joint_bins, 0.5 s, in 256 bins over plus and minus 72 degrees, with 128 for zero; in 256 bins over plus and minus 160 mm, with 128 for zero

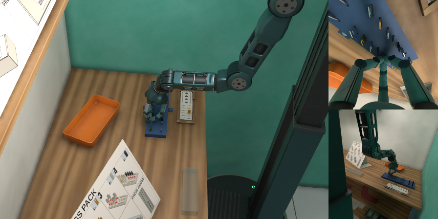R joints -2 7 75 -28 -60 -102, 477 -2 43, 14 22 -97, -47 87 13, 0, tips 0 -8 152, 7 4 153, -6 4 152. Torso joints 845. Base. Camera 266 1198 1292, 9 -71 -70, -98 -19 6

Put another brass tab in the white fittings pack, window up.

131 121 151 127 106 136 0 128 128 128 129 129 130 126 129 129 128 128 128 128
